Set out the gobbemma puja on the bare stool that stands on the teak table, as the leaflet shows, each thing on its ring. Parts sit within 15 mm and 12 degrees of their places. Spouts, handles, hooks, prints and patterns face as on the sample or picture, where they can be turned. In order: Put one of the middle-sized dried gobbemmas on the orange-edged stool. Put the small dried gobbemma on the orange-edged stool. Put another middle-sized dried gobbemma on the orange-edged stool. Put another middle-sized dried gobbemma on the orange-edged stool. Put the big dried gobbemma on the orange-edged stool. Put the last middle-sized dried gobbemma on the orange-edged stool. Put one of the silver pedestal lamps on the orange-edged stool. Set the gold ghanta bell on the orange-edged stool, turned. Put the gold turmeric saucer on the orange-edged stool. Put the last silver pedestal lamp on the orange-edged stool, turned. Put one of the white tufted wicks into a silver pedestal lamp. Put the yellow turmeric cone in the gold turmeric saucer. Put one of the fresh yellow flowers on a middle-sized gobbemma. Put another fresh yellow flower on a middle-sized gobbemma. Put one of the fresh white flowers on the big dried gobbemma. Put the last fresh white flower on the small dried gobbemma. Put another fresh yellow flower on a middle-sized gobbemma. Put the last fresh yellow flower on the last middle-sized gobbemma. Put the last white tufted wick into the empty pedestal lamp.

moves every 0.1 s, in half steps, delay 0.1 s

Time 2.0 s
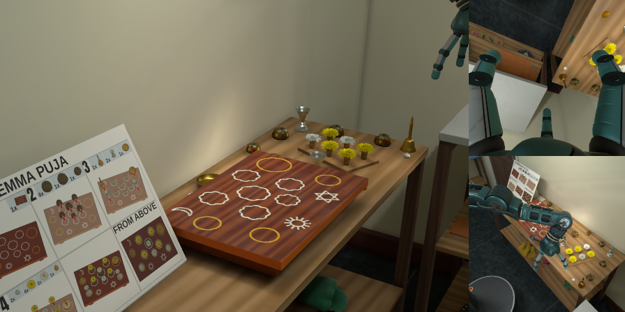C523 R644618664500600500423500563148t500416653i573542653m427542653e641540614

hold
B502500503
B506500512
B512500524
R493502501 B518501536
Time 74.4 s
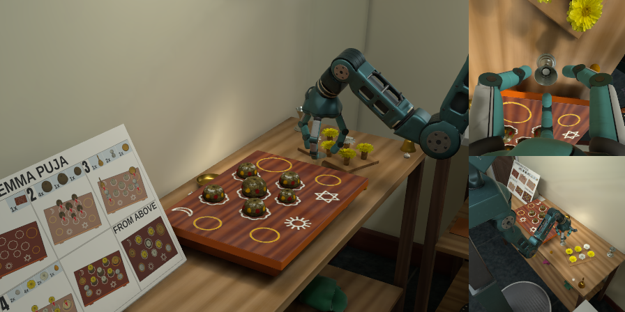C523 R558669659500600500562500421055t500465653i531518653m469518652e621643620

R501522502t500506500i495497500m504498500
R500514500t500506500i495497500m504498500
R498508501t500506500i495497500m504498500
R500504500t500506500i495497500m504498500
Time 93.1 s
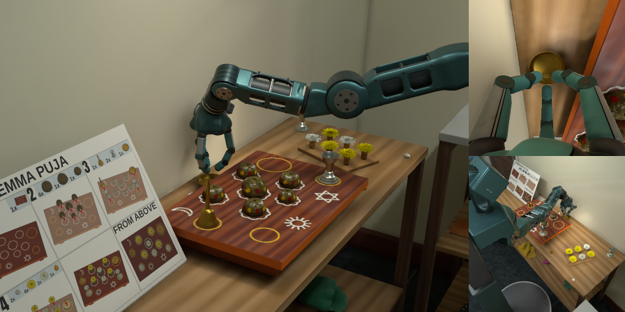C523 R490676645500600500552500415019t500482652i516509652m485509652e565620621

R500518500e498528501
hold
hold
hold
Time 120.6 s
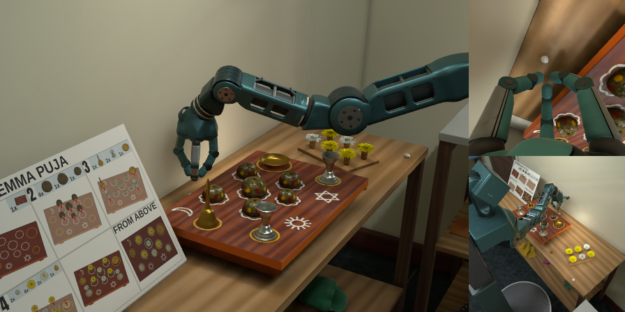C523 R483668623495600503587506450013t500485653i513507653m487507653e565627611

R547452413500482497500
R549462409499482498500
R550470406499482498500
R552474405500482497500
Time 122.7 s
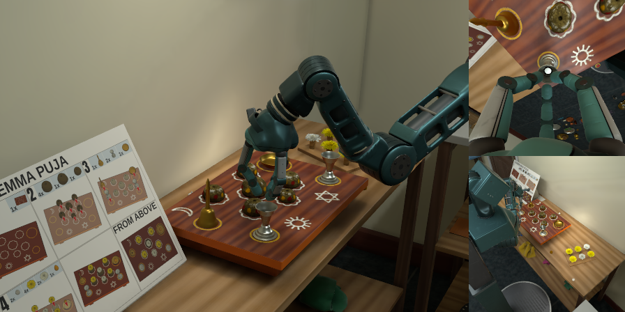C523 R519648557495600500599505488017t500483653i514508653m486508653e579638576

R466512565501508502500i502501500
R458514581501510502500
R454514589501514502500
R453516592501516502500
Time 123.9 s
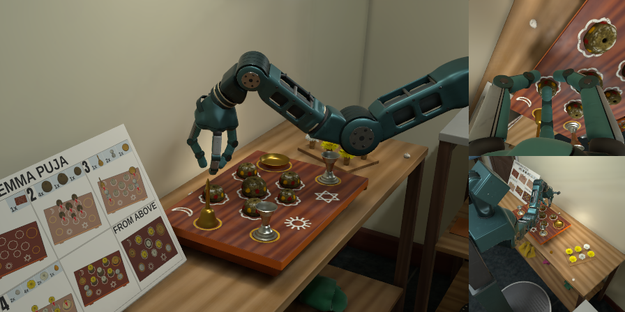C523 R491658610493600503591507458025t500479653i518510653m482510653e568634605

R459558572502516503500
R468566554501512504500
R477566537501506502500
R487552520501502502500
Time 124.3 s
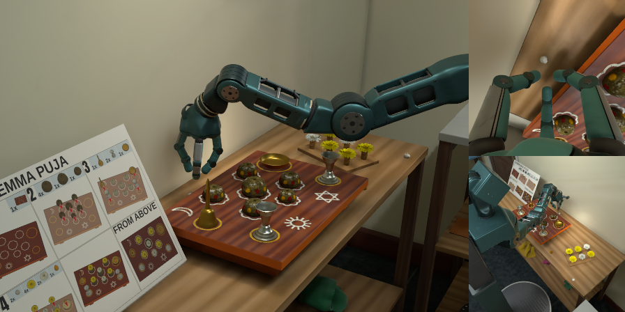C523 R482673627492600505585509448025t500479653i518510653m482510653e566628613

R493534508
R498518501
hold
hold
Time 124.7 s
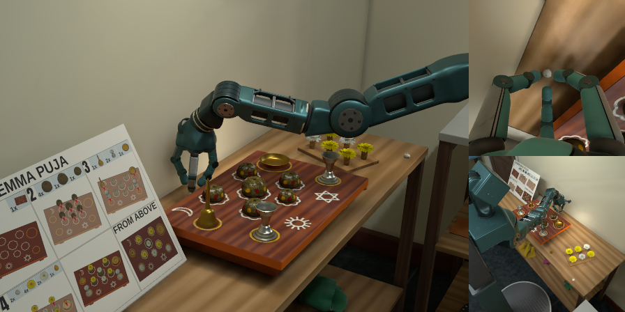C523 R480679629492600505585510448025t500479653i518510653m482510653e566628614

hold
R499512498
R499524498
R500526500
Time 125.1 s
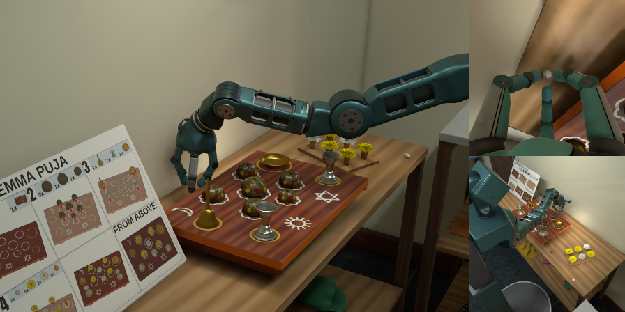C523 R480680629492600505585510448025t500479653i518510653m482510653e566628614

R498524501
R498514501
R500504500
hold
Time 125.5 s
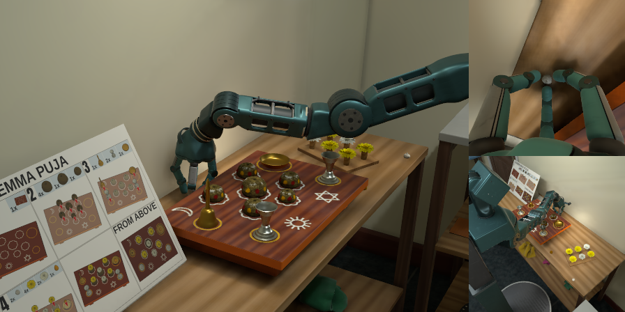C523 R480685629492600505585510448025t500479653i518510653m482510653e566628614

Rt500503500i497498500m503498500
Rt500506500i495497500m504497500
Rt500501500i499499500m501499500
Rt500503499i497498499m504498499
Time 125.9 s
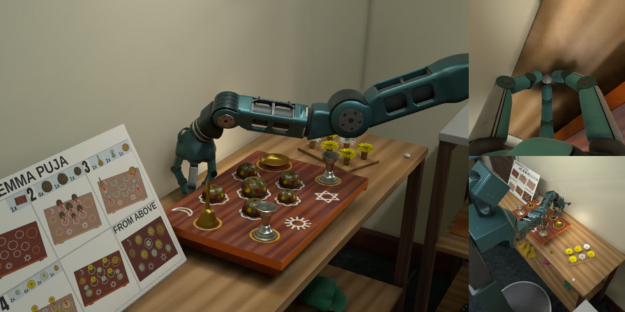C523 R480685629492600505585510448018t500483653i515509653m485509653e566628614

R501502502t500503499i497498499m504498499
R508500501496500495500i497498499
R514500502493500490500m502499499
R517502503494500489500
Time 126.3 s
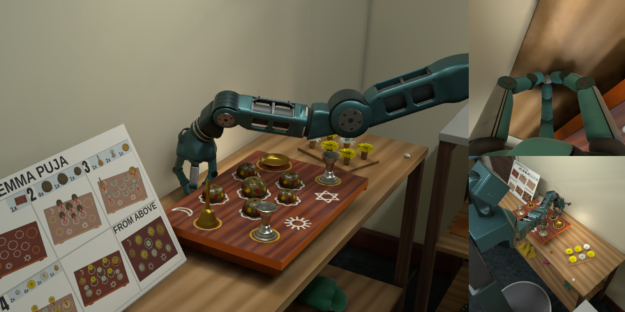C523 R481685629494600503585507448013t500485652i513508652m487507652e566628614

R518502501494500489500
R513502500
hold
hold
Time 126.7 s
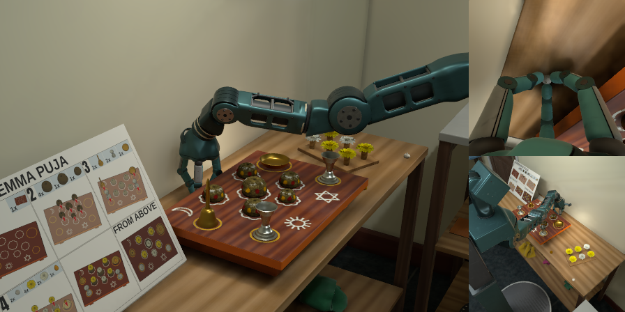C523 R484685629500600500585500448013t500485652i513508652m487507652e565627615

hold
hold
R500500500
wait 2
R500496500
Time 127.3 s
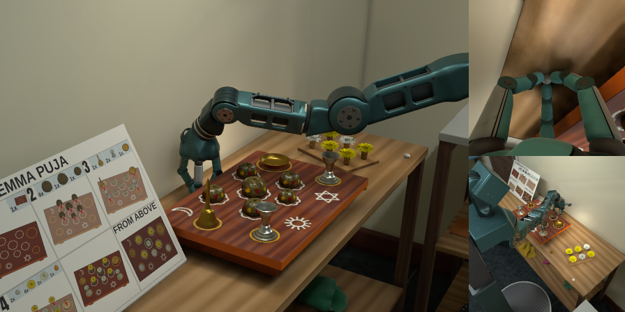C523 R484685629500600500585500448013t500485652i513508652m487507652e565627615

R500494500
R500494500
hold
hold
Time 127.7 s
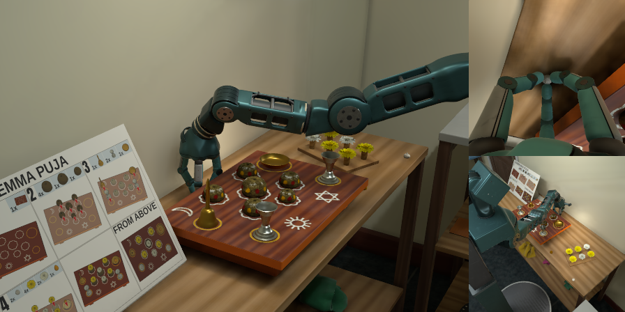C523 R484684629500600500585500447013t500485652i513508652m488507652e565627615

hold
R498488501
R500474500
R504450495
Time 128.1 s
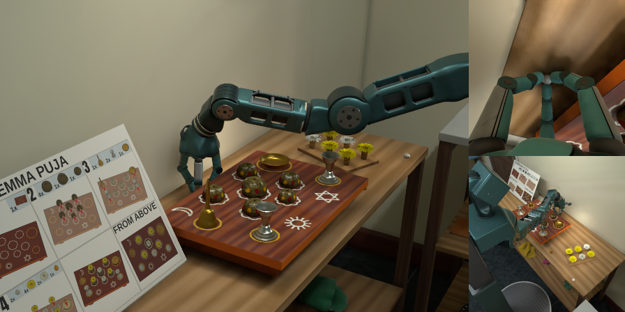C523 R484682629500600500585500448013t500485652i513508652m488507652e565627615

R508432487500498500500
R514420472500494500500
R521418457499490498500
R528428440499486498500
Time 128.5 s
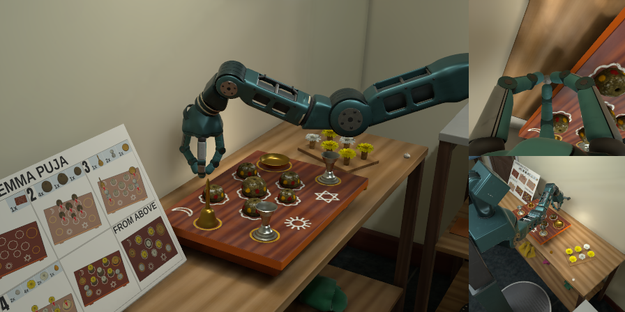C523 R486667625499600500587501450013t500485652i513508652m488507652e565628614

R534440428500484500500
R538454420502484499500
R540462416500484497500
R542474412499484498500
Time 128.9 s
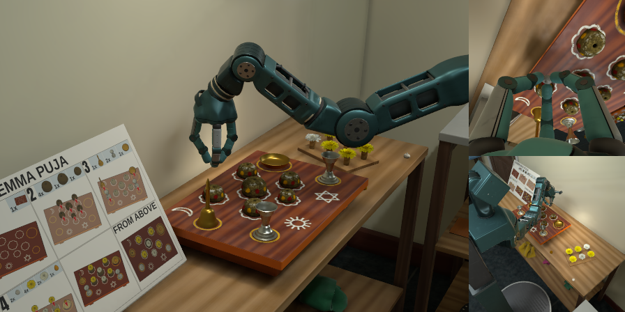C523 R495653606499600500593501462013t500485652i513508652m488507652e567631604

R543480411499484498500
R543482411499484498500
R542484409499484498500
R542484409500484500500
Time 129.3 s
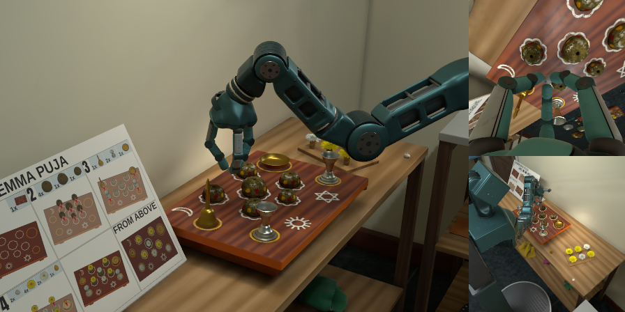C523 R504650589499600500596500472013t500485652i513508652m488507652e570634596

R543482411502484499500
R543484411500484497500
R540484413499486498500
R536490421500490500500i498499499m501500500
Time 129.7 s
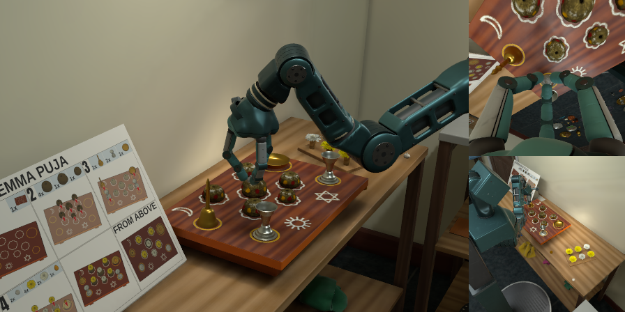C523 R513646569500600500599500484013t500485652i513508652m488507652e574635584

R530498436500494500500
R519508459
R510516480t500502499m502499499
R504512495499500498500
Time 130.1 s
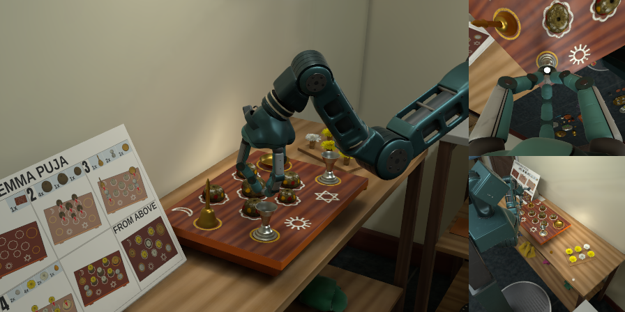C523 R519646557500600501599500488013t500485652i513507652m487507652e577635576

hold
hold
hold
R499512498
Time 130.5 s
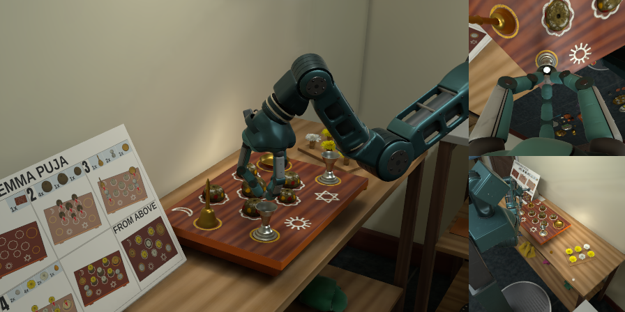C523 R519648556500600500599500488013t500485652i513507652m487507652e578636576

R500524497
R502528499
R502522499
Rt500501500i499500500m501500500
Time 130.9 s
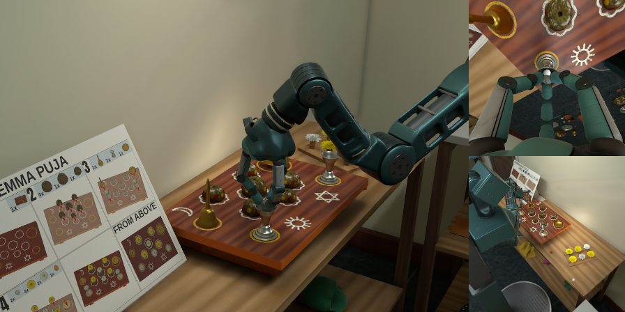C523 R519652556501600500599499488013t500485652i513507652m487507652e579638576

R500496500t500499500i501500500m499500500
Rt500498500i501501500m499501500
Rt500498500i502501500m498501500
Rt500497500i503502500m497502500
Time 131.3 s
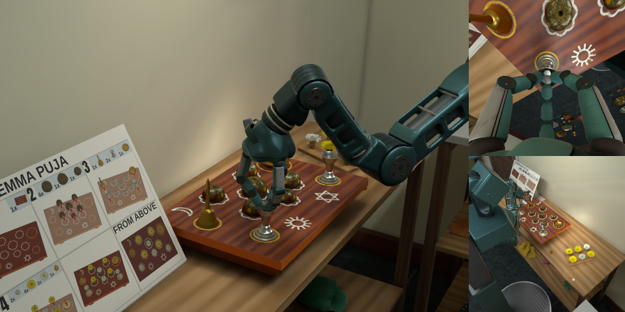C523 R519652556500600500599500488015t500484652i514508652m487508652e580639576

hold
Rt500498500
hold
Rm499501500
R500494500e502494499
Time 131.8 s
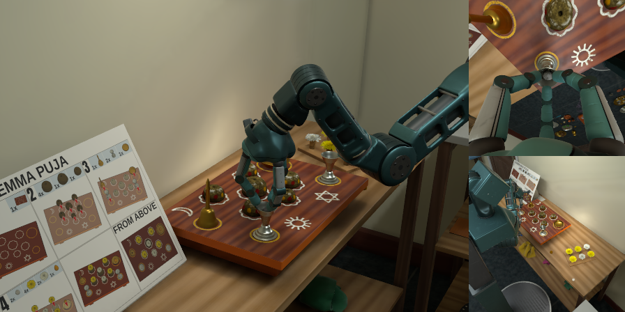C523 R519652556500600500599500488021t500481652i516509652m484509652e580639576

R500484500e502484499
R500472500e502474499
R500462500e500464500
R500452500e499456498
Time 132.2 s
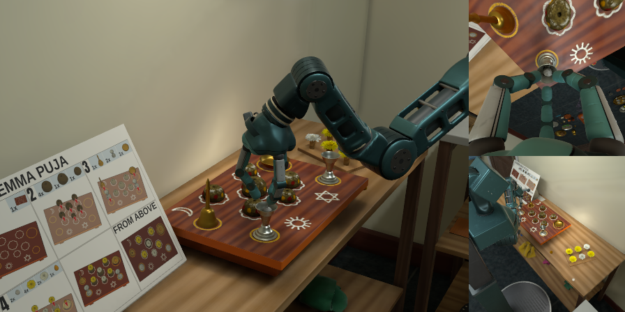C523 R519648556500600500599500488022t500481652i517510652m483510652e580636576

R500450500e499456498
R500456500e500460500
R501462502e501462502
R501462502e503462500
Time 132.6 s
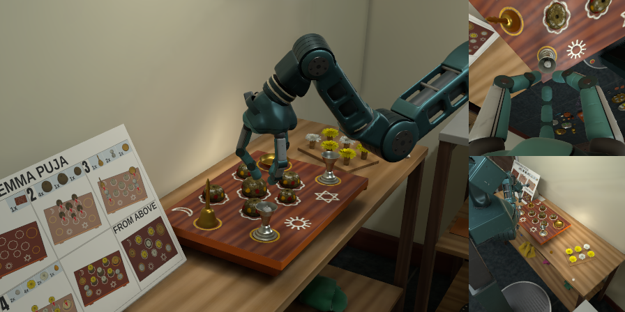C523 R519637556500600500599500488022t500481652i517510652m483510652e579626576

R500460500e502460499
R500458500e500460500
R500462500e502462499
R500462500e502462499
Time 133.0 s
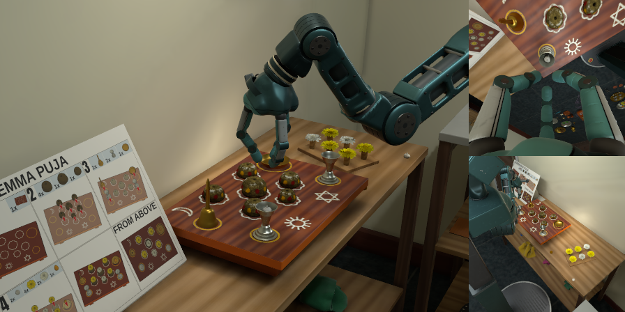C523 R519628556500600500599500488022t500481652i517510652m483510652e579617576

R500460500e500460500
R500458500e500460500
R500460500e500462500
R500466500e503466500
